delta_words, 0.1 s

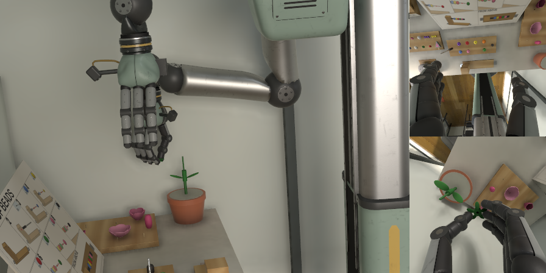R -164 397 1494, -2 100 -2, -67 -2 -74, 18, tips 0 -19 145, 23 15 146, 0 17 147, -23 15 146. L -134 237 1094, 0 100 0, 3 0 100, 126, tips 0 76 145, 23 -74 147, 0 -74 147, -23 -74 147. Base. Camera 589, -2 23 97, 100 8 0

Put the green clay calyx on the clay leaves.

R right 23 up 13 away 9 ccw 9 close 15t500503499i500501500m500495499r500501500 L right 0 tipaway 0 B500500500
